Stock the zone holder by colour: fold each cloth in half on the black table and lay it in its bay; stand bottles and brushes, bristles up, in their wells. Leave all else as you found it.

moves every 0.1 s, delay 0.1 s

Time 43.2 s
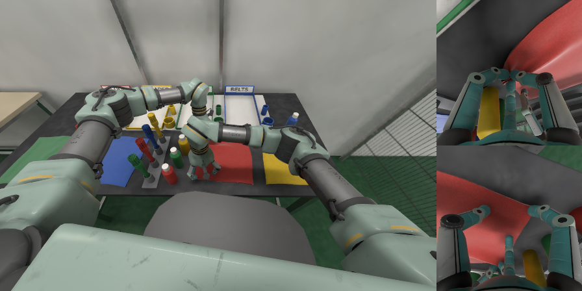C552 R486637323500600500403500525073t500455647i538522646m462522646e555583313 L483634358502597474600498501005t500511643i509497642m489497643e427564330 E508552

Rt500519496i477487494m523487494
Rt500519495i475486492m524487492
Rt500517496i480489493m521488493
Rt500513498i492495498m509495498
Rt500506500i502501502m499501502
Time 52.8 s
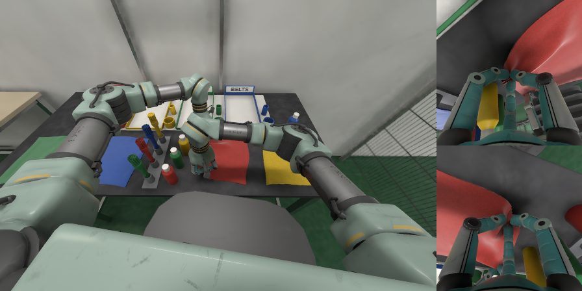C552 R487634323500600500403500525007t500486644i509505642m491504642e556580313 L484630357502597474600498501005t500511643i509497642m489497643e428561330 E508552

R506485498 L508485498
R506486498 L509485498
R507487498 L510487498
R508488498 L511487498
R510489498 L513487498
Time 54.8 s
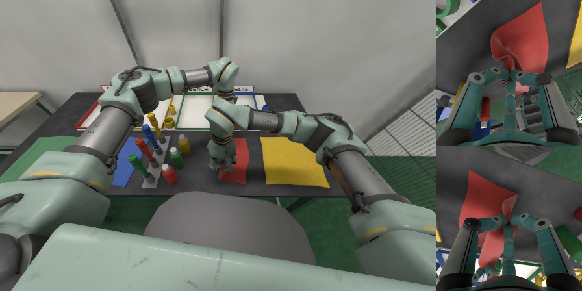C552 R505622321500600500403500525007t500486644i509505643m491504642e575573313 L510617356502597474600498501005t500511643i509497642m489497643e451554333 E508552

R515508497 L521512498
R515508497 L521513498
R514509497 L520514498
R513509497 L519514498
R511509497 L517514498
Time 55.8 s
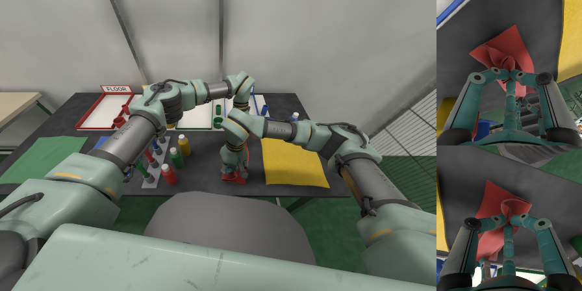C552 R515629320500600500403500525007t500486644i509505643m491504642e584577310 L524628356502597474600498501005t500511643i509497642m489497643e466561331 E508552

hold
hold
hold
R497496499 L496495500
R494494499 L493491500
R491490500 L490486500
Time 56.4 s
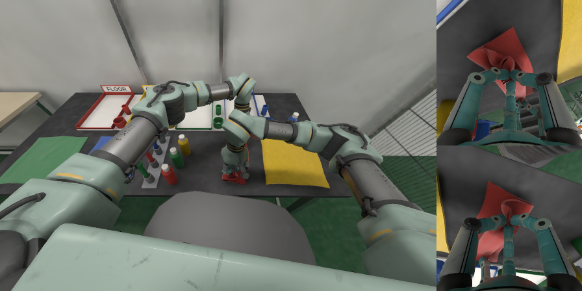C552 R515629320500600500403500525007t500486644i509505643m491504642e583577310 L524628356502597474600498501005t500511643i509497642m489497643e465561331 E508552

R490489499 L488484500
R488488500 L486483500
R488488500 L484484500e485496502
R487488500 L483484500
R486489500 L481485500
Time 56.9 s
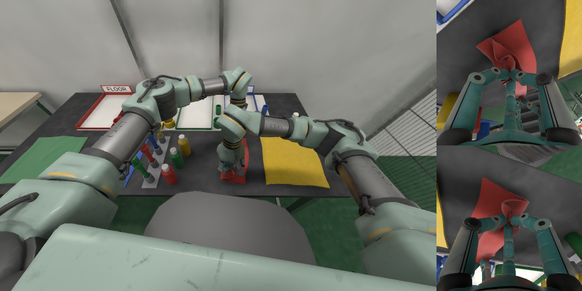C552 R511625321500600500403500525007t500486644i509505643m491504642e580575312 L519623356502597474600498501005t500511643i509497642m489497643e459558332 E508552

R485490500 L481486499
R485491500 L480487500
R485493500 L481489499
R486495499 L480492500
R486497499 L480496499
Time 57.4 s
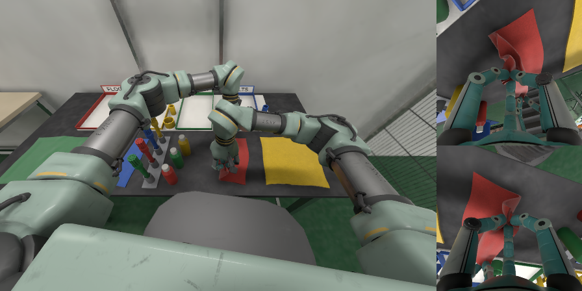C552 R505622321500600500403500525007t500486644i509505643m491504642e574573314 L512619356502597475600498501005t500511643i509497642m489497643e451556333 E508552

R486500499 L479500500
R485503500 L478504500
R484506499 L477507500
R483508499 L475510500
R483509499 L474512500
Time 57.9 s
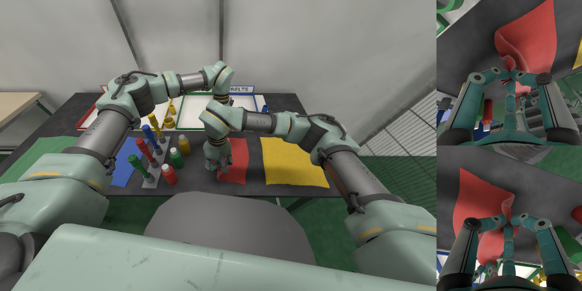C552 R499624321500600500403500525007t500486644i509505643m491504642e568574314 L503621357502597474600498501005t500511643i509497642m489497643e443557333 E508552

R482511499 L473514500
R483512500 L473515500
R483513499 L474516500
R484512499 L474516500
R484512499 L476515500
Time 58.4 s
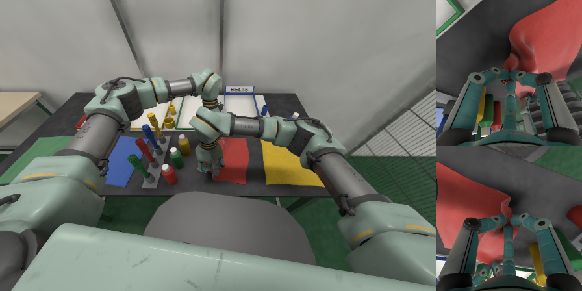C552 R492629322500600500403500525007t500486644i509505643m491504642e561577314 L492627357503597474600498501005t500511643i509497642m489497643e434560331 E508552

R486511499 L478514500
R488510499 L481513500
R490508499 L484511499
R492506499 L488508499
R494504499 L492505500
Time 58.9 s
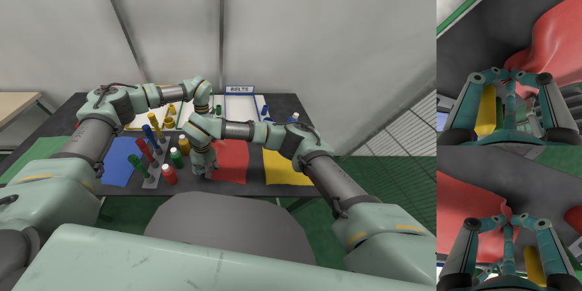C552 R487633322500600500403500525007t500486644i509505643m491504642e556580313 L485633358502597474600498501005t500511643i509497642m489497643e428563330 E508552

L496502500
R499500498 L498500500t500483490m526511482
R500499498 Lt500484490i479510485m524510483
Rt500518490i480489486m520490487 Lt500484491i480509486m524510484
R500499498t500514492i484491490m515493491 L500498499t500489494i485506491m518507489
Rt500513494i486492492m513494493 Lt500501500i498499500m504499498
R500499498t500509496i491495495m509497496 L500498500t500509503i508494504m494493503
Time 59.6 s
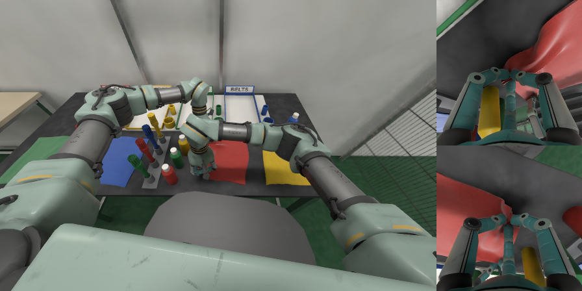C552 R486634322500600500403500525007t500486645i509505643m491504642e555580313 L483634358502597474600498501006t500511644i509497643m489497644e428563329 E508552

Rt500500499i501501500m499502501 Lt500510503i509493504m493492503
Rt500495501i507504503m492506504 Lt500510502i509492503m494492502
Rt500494501i508505503m491506504 Lt500504500i504496501m496495501
Rt500494502i508505503m491506504 Lt500501500i501499500m499499500
Rt500494501i507504501m494504501 Lt500502500i502499500m498499500
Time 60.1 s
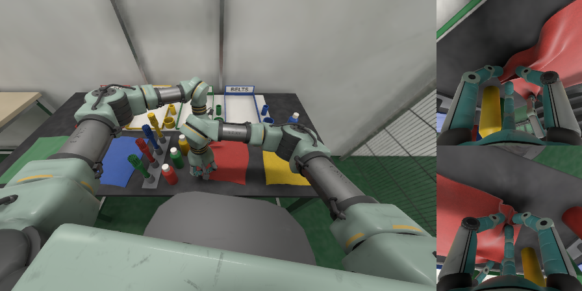C552 R486634321500600500403500525022t500480646i516509646m484509646e555581313 L483634358502597474600498501028t500522646i519489647m481488647e428563330 E508552

Rt500497500i504502500m497502500 Lm498500500
R500498498i502501500
L500499499i501500500
Rt500496500i503502500m497502500 Lt500503500i503499500m497498500
hold
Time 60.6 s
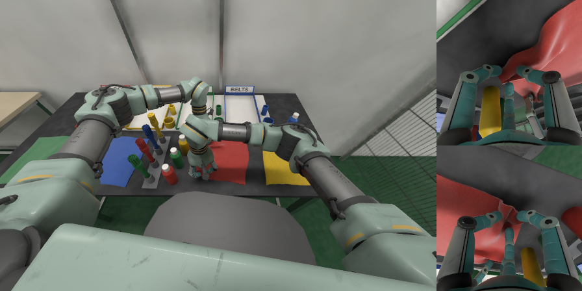C552 R486634321500600500403500525033t500476646i521512647m479512647e555580313 L483634358502597474600498501033t500524646i521488647m479488647e428563330 E508552

Lt500503500
hold
Rt500497500i503502500m497502500 Lt500504500i504498500m497498500
hold
hold
Li501499500
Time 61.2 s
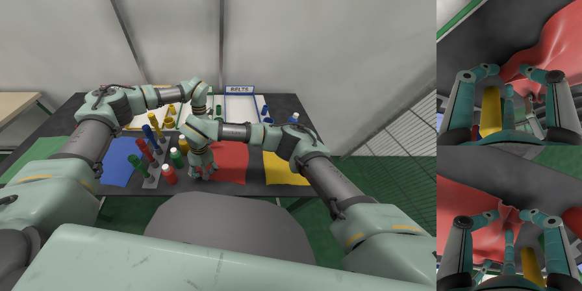C552 R486634321500600500403500525044t500470646i526515647m474515647e555580313 L483634358502597474600498501044t500530646i526485647m474485647e428563330 E508552

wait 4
L501498498
hold
hold
hold
R502495498t500499500i501500500m499500500 L502494499t500501500i501500500m499500500
R502490498t500498500 L502490499i501499500
R503485498 L504486499t500501500
R504483498i502501500m498501500 L505484499t500502500i501499500m498499500
R504484497t500499500 L506485500
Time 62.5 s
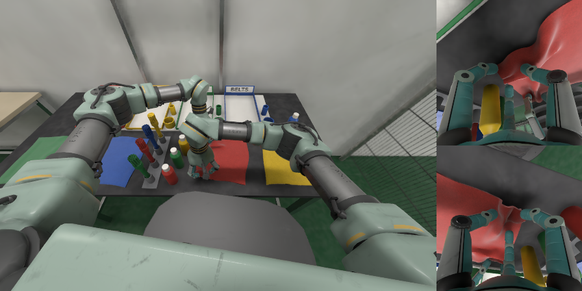C552 R486632321500600500403500525046t500468646i527515647m473515647e556578314 L483631358502597474600498501046t500531646i527484647m473485647e428561330 E508552

R505486497 L507487501500501500500t500501500
R506489496500496500500 L508490502503505500500i501500500
R507492496499491501500t500499500 L510492502505509500500
R508494494498487501500 L512494503507512500500
R509495492498485501500 L514495503507513499500
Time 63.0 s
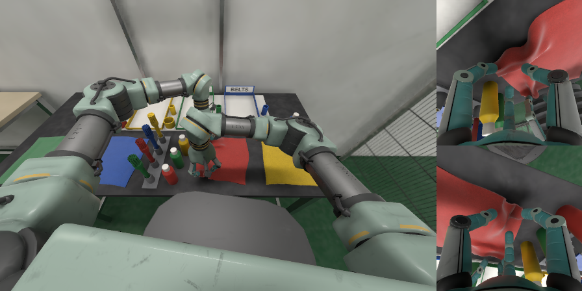C552 R488627320500600499402500520050t500467646i528516647m472516647e558576315 L486627359501597477600498495049t500532646i528484647m472484647e430558331 E508552

R510496491498484501500 L515495505508513499500
R512496490498484501500 L517495506508513499500t500501500i501499500
R513497490498484501500 L518495507508514499500
R513496489499484501500 L520496507508514499500
R514497489499484501500 L520497508508514499500
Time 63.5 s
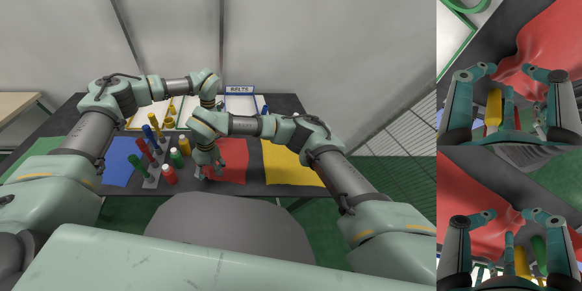C552 R492626317499600496400499498050t500467646i528516647m472516647e563574315 L492626362499599487597498477050t500533646i529483647m472484647e435556332 E508552

R514497488498485501500t500499500i501501500m499501500 L520497508508514499500t500501500m499499500
R513497488498485500500e513500499 L519497508508513499500
R513497489498485500500 L519497507508513499500
R512497489498484500500 L517497507508513500500
R511498490498484501500t500499500i501500500m499500500 L516497506508514500500i501500500
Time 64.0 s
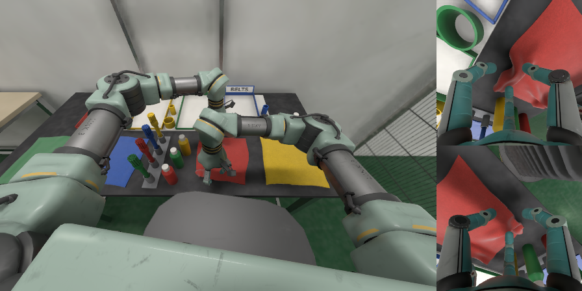C552 R497625313499600494403497477052t500466646i529517647m471517647e568573315 L500625367499600498591500459052t500534647i529483647m471483647e440555332 E508552

R509498491498484501500 L514498505508514499500
R508499493498485501500 L512498504508513499500
R505499495 L508498502506509499500
hold
R501499498500498500500 L501499500501502500500
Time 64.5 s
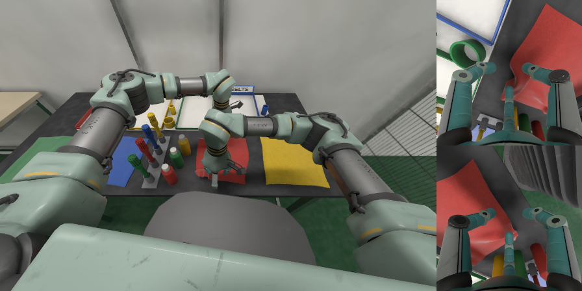C552 R500625310499600491409495458053t500465646i530517647m470517647e570572315 L505625369500600508583504444053t500534647i530483647m471483647e442554333 E508552

hold
L500499499
hold
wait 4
R498501499 L500501497500497500500t500501500m499500499
R497504500500501500500m499501500 L500504496500495500500i501499499e500509499
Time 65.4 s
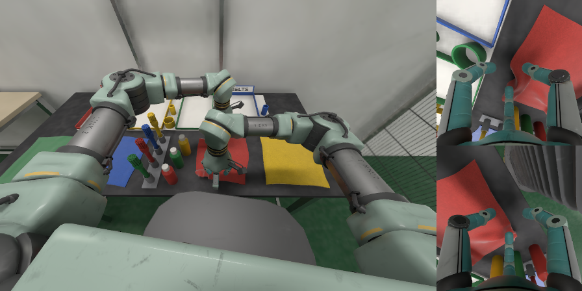C552 R500625310499600491410496457053t500465646i530517647m470517647e570571315 L505625369500600509582505443053t500534647i530483647m471483647e442554333 E508552

R496507500 L499507494500493500500i501499500
R496509501500502500500t500499500i501501500 L499509493500493500500t500501500i501499500m499499500
R495510501 L499510493500492500500
R495511501500502500500 L499511493500492500500m499499500
R496511500 L499511495500492500500
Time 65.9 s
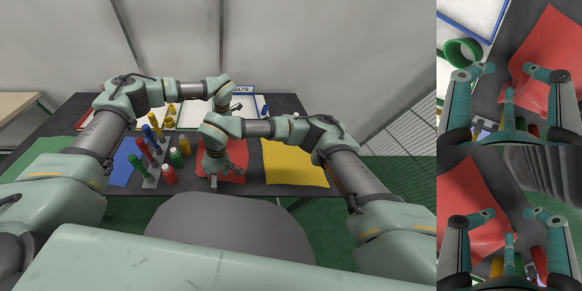C552 R499628310499600491409496459055t500464646i531518647m469518647e569574314 L505628367500600509587504451055t500536647i531482647m470482646e442558332 E508552

R497511500 L499510496500493500500
R499510500501501500500 L500510497500495500500
R500510499 L500510498
R501510499 L500510498
R501510499 L500510499
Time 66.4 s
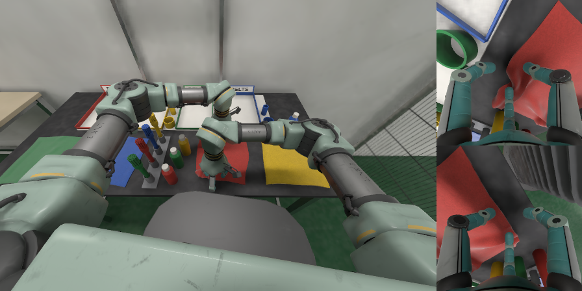C552 R498633311499600492408496460056t500464646i531518647m469518647e568577313 L504633366499600508591504458056t500536647i531482647m469482646e442561332 E508552

R500510499 L500510499
R500509499 L501509499
R500508499m499500500 L501508498
R500507499m498501500 L501506498
R501506499499500500500 Lm499502501
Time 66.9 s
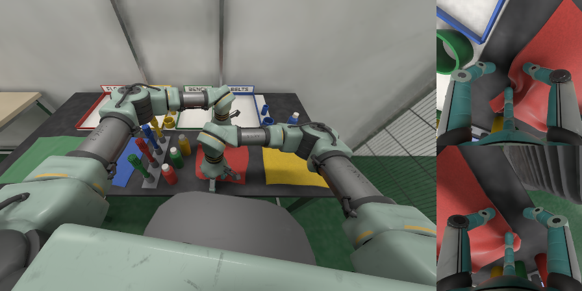C552 R498636311499600492408496460055t500464646i531518647m471517646e568579313 L504637367499600508591504458056t500535646i531482647m469480646e442563332 E508552

Rm497502501 Lt500502501
Lm499503501
Rm496502502
Lm499504501
Rt500499501 Lt500503501
Rt500502500i495497499m502499501 Lt500498500i496502499m502504500
Rt500510497i486492495m512493497 L500505498t500492498i489506497m510508497
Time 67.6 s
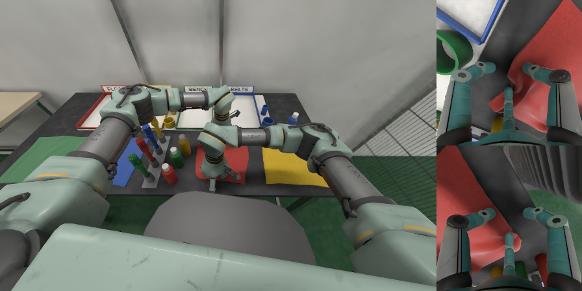C552 R498636312498600492408495461055t500464646i531518647m470517645e568579314 L504637367499600508591504458055t500535646i531482647m469481647e443563333 E508552

R500505500t500519494i476486489m522487491 L500505497t500483495i479512492m520513492
R501505500t500526490i471483484m530482484 Lt500475490i472516485m530520485
R501504499t500521492i478487488m527484486 L498503497t500475490i476514486m526517486
R500501499t500512497i490494497m513492495 Lt500485495i487508494m513508494
R500499499t500504501i497499502m504498502 L500498496t500494501i497502502m503502502
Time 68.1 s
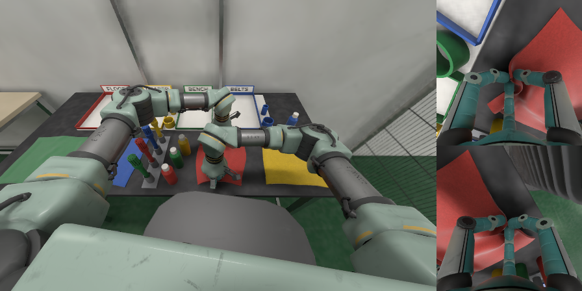C552 R498638312499600491408495461003t500486639i506502636m493503636e568580312 L504638366499600508591504458003t500514639i505497636m494496636e442564332 E508552

R500499500t500501502i500502504m499501504 Lt500499502i502499504m498499504
Rt500501501i502502503m498502503 L500500496t500498501i502499504m498499504
R499501501t500499501i507505505m493504505 Lt500496501i501500504
Rt500481506i506505505m493504505 L499501497t500497501i501500503m499500503
R499502501t500482503i479489497m520488498 L498501496t500502502i505498503m495498503
